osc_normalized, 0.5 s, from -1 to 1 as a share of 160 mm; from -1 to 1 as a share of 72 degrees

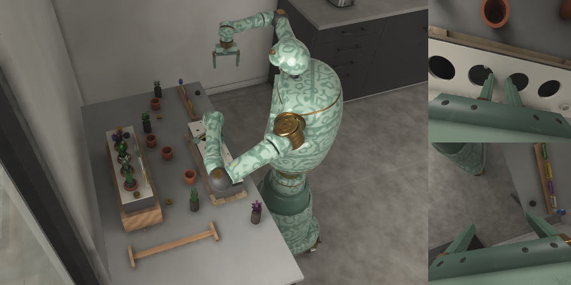R 398 -386 223, 0 0 -100, 95 30 0, 110. L 372 149 111, 1 -1 -100, 49 -87 2, 24. Base. Camera 160 1329 1438, 12 -68 -72, -98 -17 0

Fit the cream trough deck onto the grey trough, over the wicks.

[0.000, 0.000, 0.000, 0.000, 0.000, 0.000, -1.00, -0.002, 0.002, -0.057, 0.000, 0.000, 0.000, 0.99, 0.000, 0.000, 0.000]
